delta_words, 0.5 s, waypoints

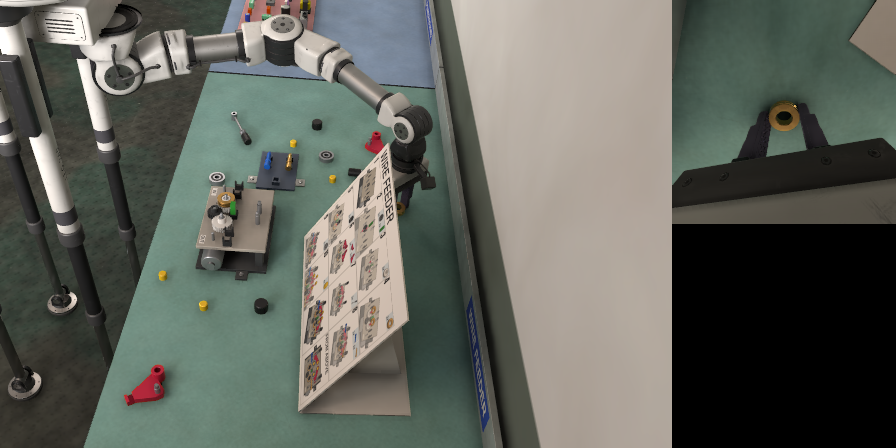R 206 1001 1112, 0 100 0, -74 0 -67, 36. Base. Camera 1016, 5 69 72, 100 -7 0

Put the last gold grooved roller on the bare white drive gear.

R left 36 up 56 away 26 tipaway 0 close 6 B500501500
